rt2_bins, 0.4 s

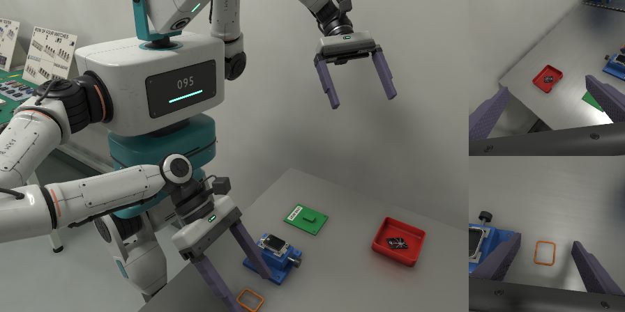R 489 -155 34, 69 8 -72, 12 -99 0, 86. L 458 272 279, 66 -41 -63, -59 -80 -10, 128. Base. Camera 726 -462 556, -58 63 -52, 73 68 1

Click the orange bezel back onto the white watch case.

0 128 128 118 128 128 128 160 128 128 128 128 128 128 0 128 128 128
